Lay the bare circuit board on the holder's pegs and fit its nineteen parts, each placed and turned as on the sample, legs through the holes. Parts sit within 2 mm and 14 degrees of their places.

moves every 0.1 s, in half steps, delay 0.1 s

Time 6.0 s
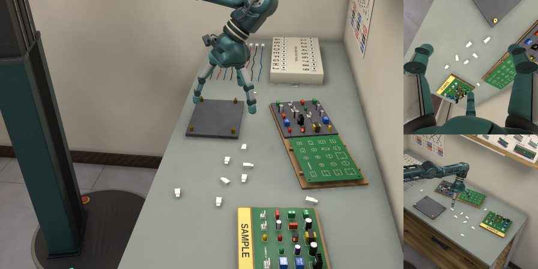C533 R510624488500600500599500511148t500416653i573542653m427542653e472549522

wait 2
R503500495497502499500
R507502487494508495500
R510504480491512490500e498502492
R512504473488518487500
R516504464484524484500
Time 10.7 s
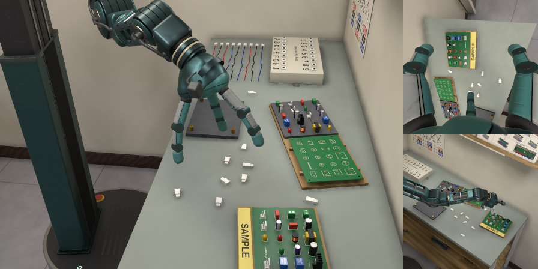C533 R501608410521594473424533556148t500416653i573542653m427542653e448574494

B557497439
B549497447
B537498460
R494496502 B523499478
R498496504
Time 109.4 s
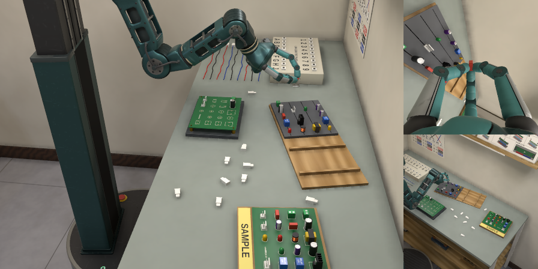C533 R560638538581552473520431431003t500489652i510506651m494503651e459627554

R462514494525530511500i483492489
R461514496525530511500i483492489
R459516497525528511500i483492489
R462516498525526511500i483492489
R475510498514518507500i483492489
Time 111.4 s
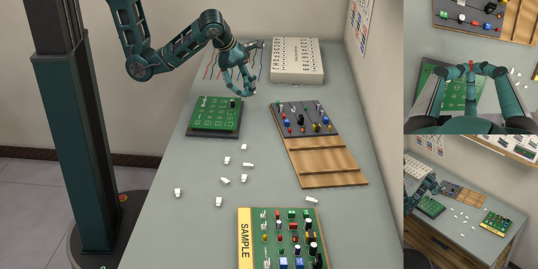C533 R525650541533591476466487407003t500489651i510506651m494503651e446630556

R454508524524526518500i483492489
R455506526524526518500i483492489
R453506526524526518500i483492489
R455506526521524517500t499513493i483492489m508495495
R463508524520522515500t499513493i483492489m508495495
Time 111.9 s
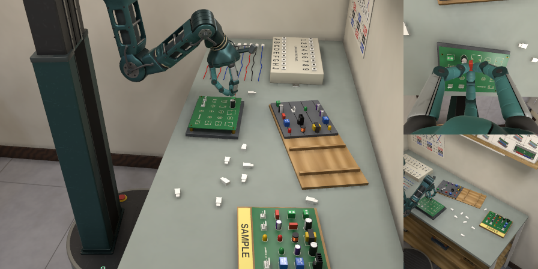C533 R512652548514598490446500416003t500489651i510506651m494503651e441631557

R476524515513514509500t499513493i483492489m508495495
R488540508507506506500t499513493i482492489m508495495
R496544502t499513493i482492489m508495495
R500534500t499513493i482492489m508495495
R500518500499500498500t499513493i482492489m508495495
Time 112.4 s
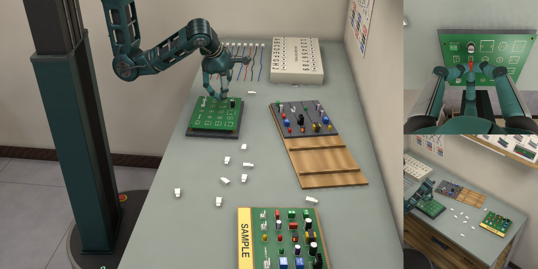C533 R506660552506600499437503423003t500489651i510506651m494503651e435631560

R500506500t499513493i482492489m508495495
Rt499513493i482492489m508495495
Rt499513493i482492489m508495495
Rt499513493i482493489m508495495
Rt499513493i482493489m508494495
R500500500t499513493i482493489
R498502501t499513493i482493489
R498504501t499513493i482493489
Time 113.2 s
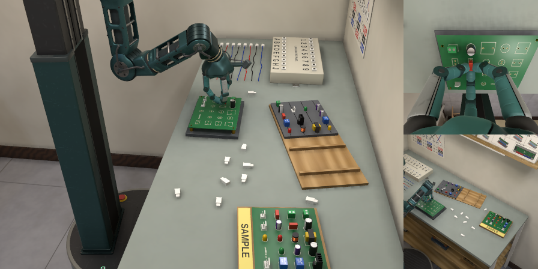C533 R506661552507600499437503423003t500490651i510506651m494503651e434631560

R500506500t499513493i482493489
R500508500t499513493i482493489
Rt499513493i482493489
R500504500t499513493i482493489
R500506500t499513493i482493489
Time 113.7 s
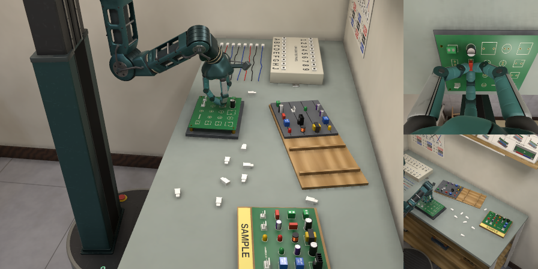C533 R506663552507600499437504423003t500490651i510506651m494503651e434631560

R500508500t499513493i482493489
R498510501t499513493i482493489
R500500500t499513493i482493489
Rt499513493i482493489
Rt499513493i482493489m508494495
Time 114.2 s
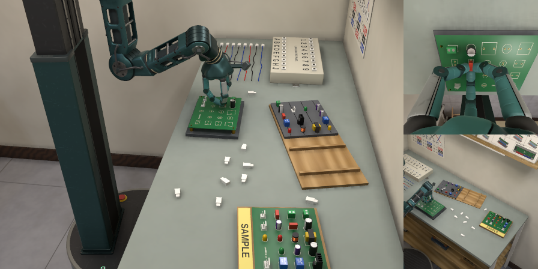C533 R506663552507600499437504423003t500489651i510506651m494503651e434631560

Rt499513493i482493489m508494495
Rt499513493i482493489m508494495
Rt499513493i482493489m508494495
R500502500t499513493i482493489m508494495
R500504500t499513493i482493489m508494495
